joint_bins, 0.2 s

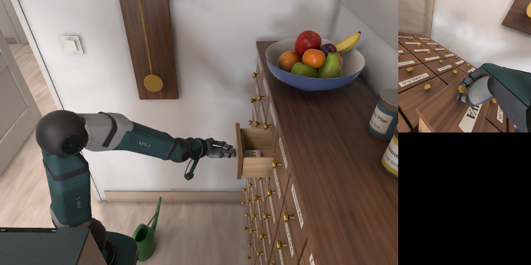R joints 47 4 132 -17 -88, 403 -410 36, 4 -92 -39, 95 16 -26, 6, tips 14 38 124, 22 65 125, 4 53 124. Torso joints 460. Camera -342 -355 752, 77 6 -64, 4 -100 -4

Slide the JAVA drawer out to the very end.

119 112 142 134 134 0 128 128 128 128 128 128 128 128 128 128
